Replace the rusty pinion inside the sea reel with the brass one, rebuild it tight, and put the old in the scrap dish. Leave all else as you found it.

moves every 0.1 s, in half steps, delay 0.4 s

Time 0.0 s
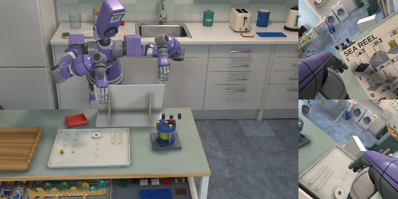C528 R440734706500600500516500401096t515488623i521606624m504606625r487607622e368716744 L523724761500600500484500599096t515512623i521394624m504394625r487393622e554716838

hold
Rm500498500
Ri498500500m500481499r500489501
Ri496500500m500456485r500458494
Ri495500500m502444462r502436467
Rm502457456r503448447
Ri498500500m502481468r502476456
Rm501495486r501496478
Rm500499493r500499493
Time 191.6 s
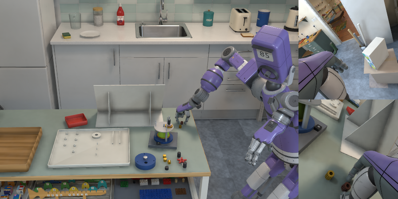C528 R556786725500600500403500524014t515526624i515568625m507543569r490541563e626687751 L605691516500600500583500556096t515512623i521394624m504394625r487393622e678690503

R498464495
R495450479m500501501
R488446458
R483456449
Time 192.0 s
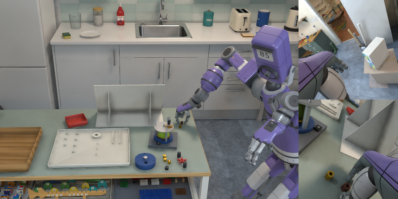C528 R556786725500600500403500524015t515526624i515568625m507542572r490541566e626687751 L605691516500600500583500556096t515512623i521394624m504394625r487393622e678690503

R484476452
R490492466
R495500484
R499500497
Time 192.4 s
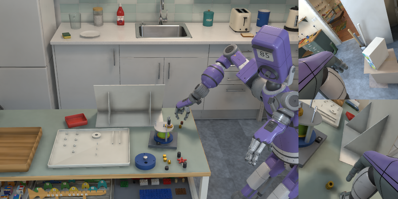C528 R554775720500600500403500524015t515526624i515568625m506544574r490541566e628683751 L605691516500600500583500556096t515512623i521394624m504394625r487393622e678690503

hold
hold
R500512500t500502500i500498500
R502528501t501506499i501493499m500500499r500500499
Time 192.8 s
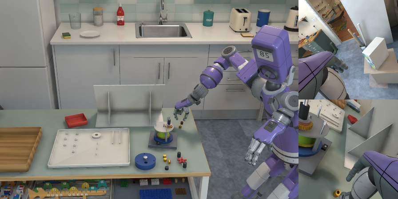C528 R553773714500600500403500524015t515526624i515568625m506544574r490541566e625686750 L605691516500600500583500556096t515512623i521394624m504394625r487393622e678690503

R502544501t500501500i500498500m500500501r500499500
R500550500t500505499i500495499m500500499r500500499
R500546500t500498501i499503501m500500501r500500501
R500534500
R500520500t500497501
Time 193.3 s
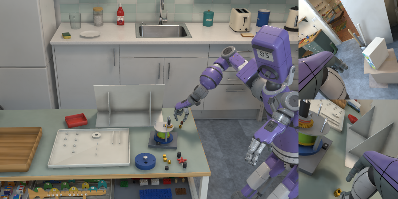C528 R553775714500600500403500524014t515526624i515567625m506544574r490541566e624687750 L605691516500600500583500556096t515512623i521394624m504394625r487393622e678690503

Ri500501500
hold
hold
Rt500501500i500498500
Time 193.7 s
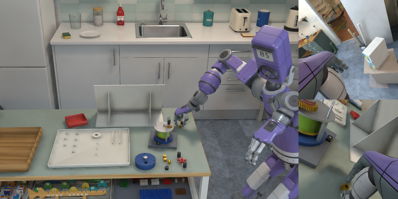C528 R553784714500600500403500524010t515529624i515565625m506544574r490540565e621691750 L605691516500600500583500556096t515512623i521394624m504394625r487393622e678690503

Rt500506500i500494500
hold
Rt500505500i500493500
Rt500505500i501494500
Rt500505500i501494500
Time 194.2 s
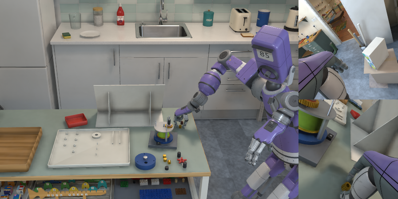C528 R553786714500600500403500524012t515528625i515566626m506544574r490540566e620692749 L605691516500600500583500556096t515512623i521394624m504394625r487393622e678690503

Rt500503499i501496499
Rt501508497i501491497m500500498r500500498
Rt501512495i502487494m500500497r500500497
Rt502514495i502487495
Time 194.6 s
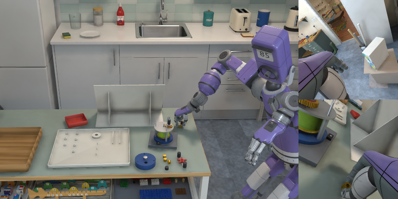C528 R553786714500600500403500524004t515533625i516559626m506544574r490540566e620692749 L605691516500600500583500556096t515512623i521394624m504394625r487393622e678690503

Rt501515495i502487495m500500497r500500497
Rm500500497r500500497
Rm500500497
Rt502514496m500500497r500500497
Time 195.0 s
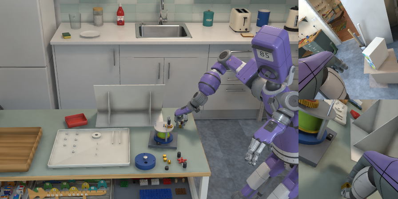C528 R553786714500600500403500524002t515533624i516557625m506544572r490541564e620692749 L605691516500600500583500556096t515512623i521394624m504394625r487393622e678690503

R500486500
R500462500m500500497r500501497
R500432500
R500408500m500500497r500501498
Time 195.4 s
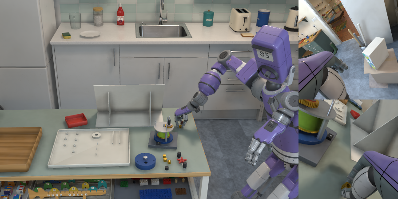C528 R553786714500600500403500524002t515534624i516557625m506544569r490541561e620692749 L605691516500600500583500556096t515512623i521394624m504394625r487393622e678690503

R500394500
R499390497498498499500m500500497r500501499e546460503
R491392487498480499500
R480400472500458500500
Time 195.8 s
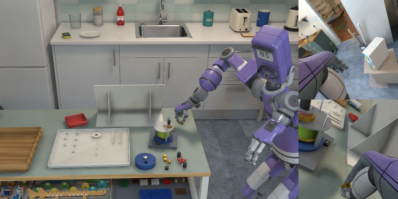C528 R553776714500600500403500524002t515534624i516557625m506544566r490541558e623688750 L605691516500600500583500556096t515512623i521394624m504394625r487393622e678690503

R467416459500436500500
R460442446500420500500
R454464439498412499500
R453476438498406499500
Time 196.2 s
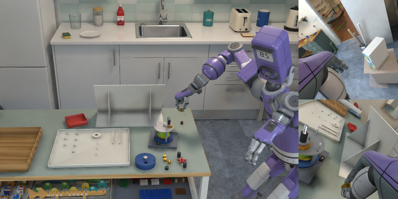C528 R552754712500600500401500516002t515534624i516557625m506544563r490542556e632679751 L605691516500600500583500556096t515512623i521394624m504394625r487393622e678690503

R453484438499406502500
R454486436499406502500
R454488432500406500500e391584459
R449490427500408500500e378580436
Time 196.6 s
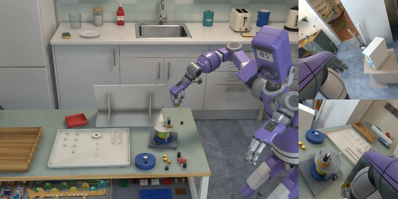C528 R543742701501600500408501460002t515534624i516557625m507544563r490542556e629679750 L605691516500600500583500556096t515512623i521394624m504394625r487393622e678690503

R450494430499422502500e385560426
R460500442500440500500
R474500462502462501500t503514496m500501500r500501499
R489500486502484501500
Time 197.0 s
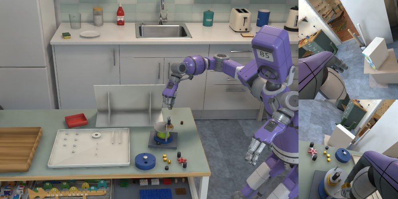C528 R533739688500600500454500411002t515534624i516557625m507544563r490542556e610695746 L605691516500600500583500556096t515512623i521394624m504394625r487393622e678690503

hold
hold
hold
R500518500
